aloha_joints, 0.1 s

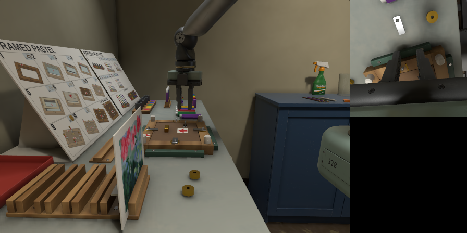R joints 75 46 32 94 -30 49 -107, 377 -448 69, 0 0 -100, -97 24 0, 26. Torso joints 513. Base. Camera 392 326 219, 2 -97 -23, -100 -2 0
[1.309, 0.801, 0.551, 1.637, -0.522, 0.852, -1.874, 0.23, 0.513, 0.000, 0.000, 0.000]

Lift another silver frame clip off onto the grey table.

[1.243, 0.695, 0.476, 1.798, -0.444, 0.753, -1.441, 0.23, 0.512, 0.000, 0.000, 0.000]
